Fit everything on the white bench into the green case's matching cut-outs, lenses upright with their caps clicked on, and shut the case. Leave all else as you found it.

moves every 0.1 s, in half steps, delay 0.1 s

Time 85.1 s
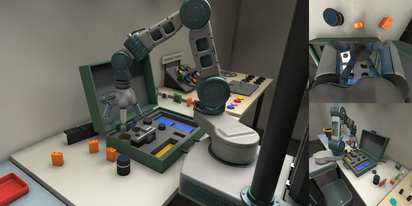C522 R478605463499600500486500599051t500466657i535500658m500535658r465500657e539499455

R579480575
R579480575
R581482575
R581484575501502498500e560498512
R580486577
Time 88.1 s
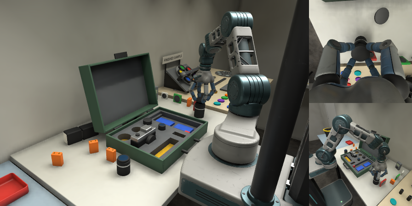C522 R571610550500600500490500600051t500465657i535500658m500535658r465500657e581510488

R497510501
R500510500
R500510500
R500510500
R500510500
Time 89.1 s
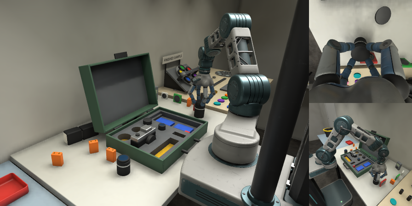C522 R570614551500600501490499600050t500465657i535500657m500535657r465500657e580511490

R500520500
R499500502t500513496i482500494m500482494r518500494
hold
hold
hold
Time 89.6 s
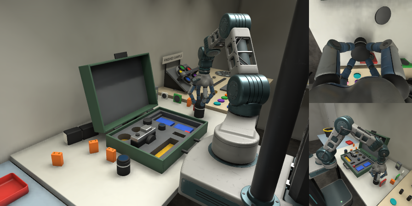C522 R570614551500600500490500600051t500465657i535500657m500535657r465500657e580511490

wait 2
R500502500t500506498i490500497m500490497r510500497
Rt500499500i501500500m500499500r501500500
R500510500t500498500i502500500m500502500r498500500
R500516500t500497500i503500500m500503500r497500500
R500516500m500503500
hold
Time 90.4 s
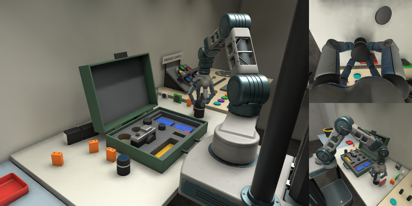C522 R570616551500600500490500600056t500463657i537500657m500537658r463500657e580512490

hold
hold
Rt500504500i496500500m500495500r504500500
hold
Rt500504500i496500500m500495500r504500500
Rt500502499i497500499m500497499r503500499
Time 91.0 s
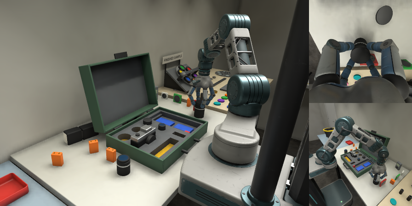C522 R570616551500600500490500600054t500463658i537500658m500536658r463500658e580512491

Rt500506498i490500497m500490497r510500497
Rt500511496i483500494m500483493r517500494
R500498500t500512496i481500493m500481493r519500493
R500486500
R499470497
R489456489
R474446478
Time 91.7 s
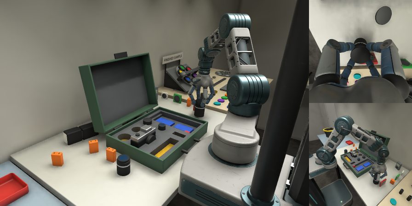C522 R570614551500600500490500600051t500465657i535500657m500535657r465500657e580511489

R456440466
R443440454
R434444446
R428450439
R423458435498498499500
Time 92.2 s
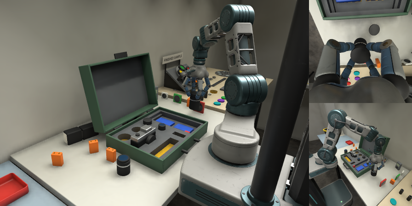C522 R559599541500600501490499600051t500465657i535500657m500535657r465500657e576503477

R420464433
R418470433499498502500
R418476433e489490465
R419480431e488494471
R419482431498498499500e482494475
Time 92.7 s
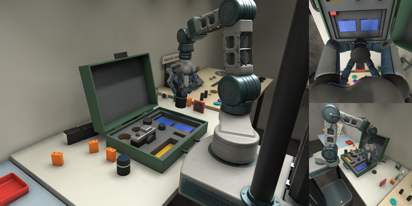C522 R535590521500600501489499599051t500465657i535500657m500535657r465500657e571498463

R417484430
R416488432
R416490432499498502500
R417492430
R417494430
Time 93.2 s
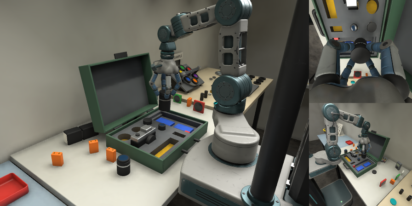C522 R515587504500600501488499599051t500465657i535500657m500535657r465500657e566497459

R417498430
R417504430500498500500
R419510431
R420520433
R421528436497498501500
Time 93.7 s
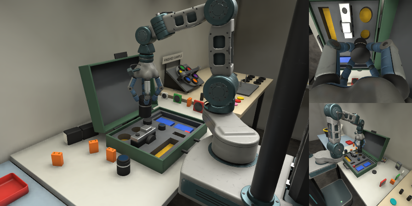C522 R493588485500600501487499599051t500465657i535500657m500535657r465500657e554497457

R429536442
R440540451
R459540463
R474540478e468512504
R489534491
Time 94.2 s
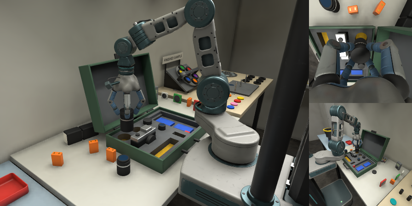C522 R475598471500600500486500599051t500465657i535500657m500535657r465500657e537499456

R498526499
R500512500
hold
R502498501
hold
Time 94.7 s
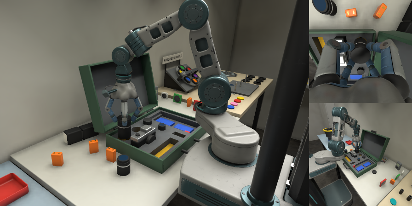C522 R474604469500600500486500599051t500465657i535500657m500535657r465500657e534501456

hold
hold
R500500500
R500502500
R500506500
R500508500
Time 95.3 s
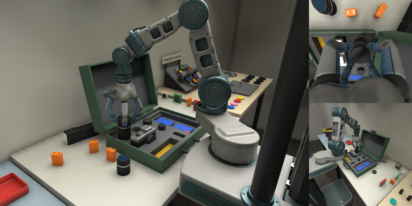C522 R474605469500600500486500599051t500465657i535500657m500535657r465500657e533501457

R500508500
R500508500
R500508500
R500508500
R500508500
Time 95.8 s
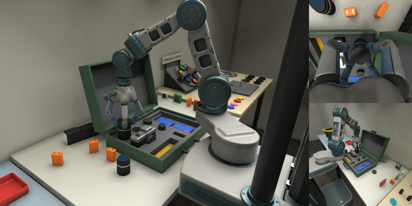C522 R474608469500600500486500599051t500465657i535500657m500535657r465500657e532502457

R502508501
R500508500
R500508500
R500508500i482499493r518499493
R502508501i482499493r518499493
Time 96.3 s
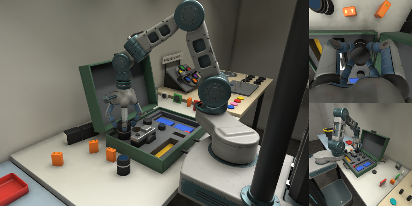C522 R474611470500600500486500599051t500465657i535500657m500535657r465500657e530502457

R502508501i482499493r518499493
R500508500i482499493r518499493
R500508500i482499493r518499493
R500508500i482499493r518499493
Ri483499493r518499493
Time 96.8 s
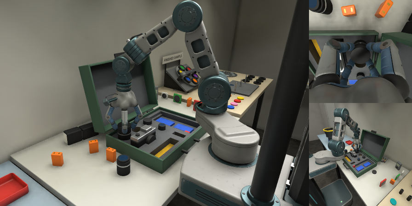C522 R474613470500600500486500599051t500465657i535500657m500535657r465500657e529503458

R500498500i483499494r517499494
Ri483499494r517499494
Ri483498494r518498494
Ri483498494r518498494
Ri482498494r518498494
Ri482498493r518498493
Rt500506498i489499496m500489496r511499496
Rt500501500i498500500m500498500r502500500
R500498500t500498500i502500500m500502500r498500500
Rt500496500i504500500m500504500r496500500
R500492500
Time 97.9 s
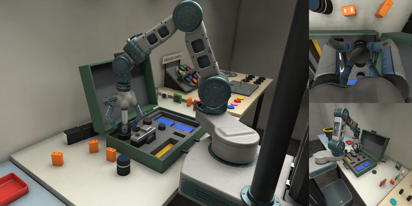C522 R474613470500600500486500599056t500462657i537500657m500537658r462500657e529503457

R502480501
R508468506i502500500m500502500r498500500
R520462519t500499500m500502500
R536464537
R557470555
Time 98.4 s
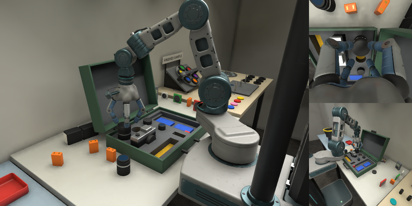C522 R477606472500600500486500599061t500460657i540500657m500540657r460500657e534501457

R570480566
R577490576i501500500
R579498579501498498500
R581502580
R581506580
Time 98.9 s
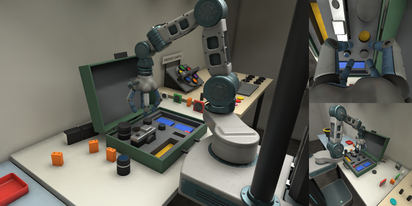C522 R496602492500600500485500599062t500459657i541500657m500541657r460500657e548499461

R581508580
R579510579
R579512579
R581514580
R581516580e532514537
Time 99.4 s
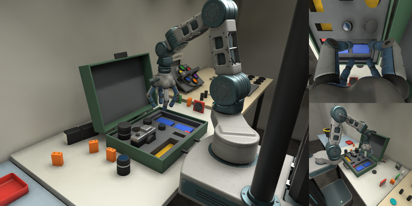C522 R520605515500600500485500599062t500459657i541500657m500541657r460500657e559500470

R579520579
R580524577
R577528576
R577534576502500501500
R570542571
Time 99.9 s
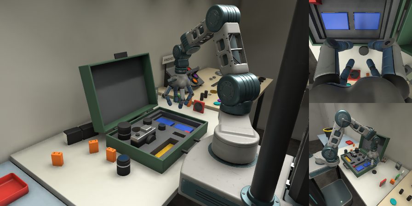C522 R541612536500600499485501599062t500459657i541500657m500541657r460500657e566506483

R558550557
R540550539
R520546519
R506534507
R498518499
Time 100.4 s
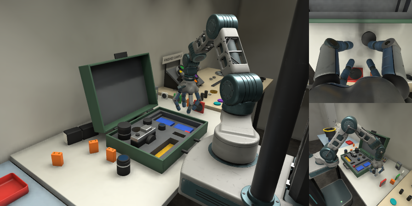C522 R551624546500600500485500599062t500459657i541500657m500541657r460500657e568513492

R498504499
hold
hold
R498508499t500504500i496500500m500496500r504500500
R498518499
R499522502t500501500i499500500m500499500r501500500
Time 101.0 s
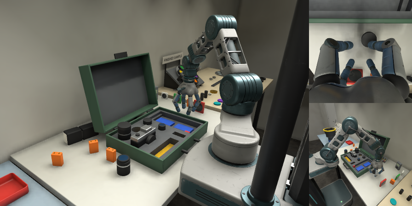C522 R550626546500600500485500599059t500461657i540500657m500539657r461500657e567514494

R499520502t500502500i495500499m500494499r505500499
R500514500t500499500i501500500m500499500r500500501
R500510500t500504499i493500498m500493498r507500498
R500508500t500509498i487500496m500487496r513500496
R502506501t500501500i498500500m500497500r503500499
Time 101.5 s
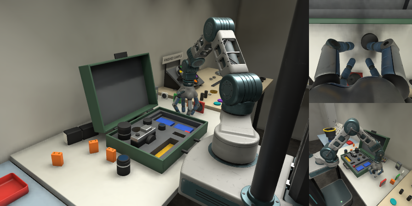C522 R550631546500600500485500599051t500464656i535500656m500534656r466500657e566516496

R505504504i504500502m500505502r495500502
R509500510t500495502
R514500519i507500502
R516502524i506500502
R515504521r499500500
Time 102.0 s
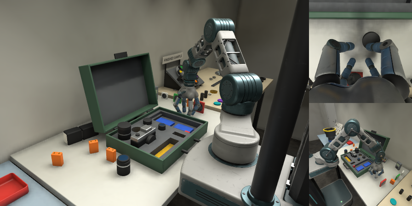C522 R552631548500600500485500599053t500464657i535500657m500535658r464500658e567517497

R511502515
R507498509
R503496503
R500496500i499500501
Ri498500500
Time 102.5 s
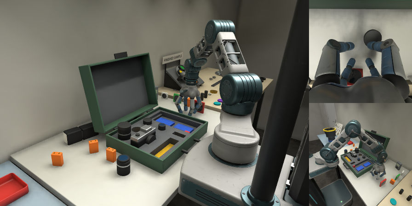C522 R554630551500600500485500599054t500463658i539500658m500536658r464500658e568518498

hold
Ri498500499
R500496500
R500484500
R496474498
